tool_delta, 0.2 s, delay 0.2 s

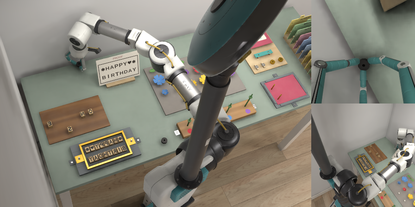R -181 1551 1106, -7 97 21, -55 14 -82, 20, tips 0 -15 198, 15 9 199, -15 9 199. Base. Camera 1572, 10 86 50, 99 -11 0

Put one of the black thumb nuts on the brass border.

R510514456498503481486t500514495i480488491m519490492
